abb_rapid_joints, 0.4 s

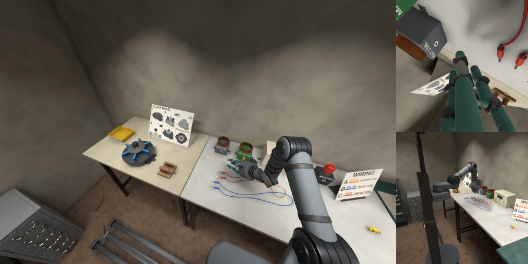R joints 30 -48 60 122 -14 -68 109, 628 203 88, 52 65 -56, -37 -42 -83, 30. Torso joints 858. Base. Camera 19 200 842, 71 29 -64, 37 -93 0
MoveAbsJ [29.7,-47.6,60.2,122.1,-14.0,-67.9,108.6], vmax, fine, tool0;
g_MoveTo 29.7;
Set_torso [858.4];
Set_base [0.0,0.0,0.0];

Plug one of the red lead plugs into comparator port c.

MoveAbsJ [30.6,-39.5,63.7,109.9,-46.5,-61.7,114.6], vmax, fine, tool0;
